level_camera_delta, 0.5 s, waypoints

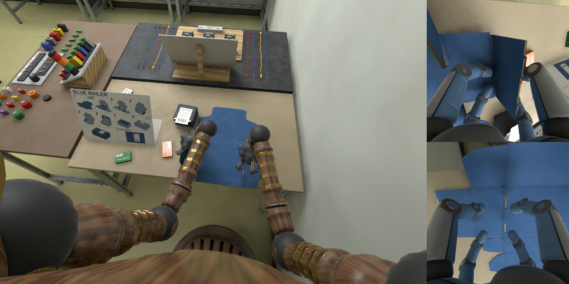R 187 966 427, 0 100 0, -58 0 82, 75, tips 0 -47 179, 47 0 179, 0 47 179, -48 0 179. L -149 974 502, -44 90 8, -75 -32 -59, 39, tips 0 30 179, 29 0 178, -1 -29 178, -29 0 179. Base. Camera 1019, 0 87 50, 100 0 0

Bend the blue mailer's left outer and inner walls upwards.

R502499500500503500499t500500500i500500500m500500500r500500500 L524500501499503494505t500504500i504500501m501496501r496499500 B500500500
